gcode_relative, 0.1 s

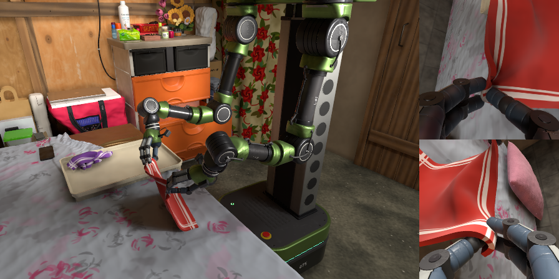R 592 -80 662, 48 75 -45, 54 15 83, 0, tips 0 -5 145, 12 5 146, -12 5 146. L 585 134 656, 69 -51 -51, -61 -2 -79, 0, tips 0 5 144, 12 -11 146, -12 -12 147. Base. Camera 877 875 1192, -46 -79 -41, -86 51 0

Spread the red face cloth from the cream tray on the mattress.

T1 G91 G1 X8.6 Y0.5 Z-4.6 A0.0 B0.8 C0.2 S0.0
T2 G91 G1 X8.7 Y0.2 Z-4.9 A0.0 B0.3 C-0.4 S0.0
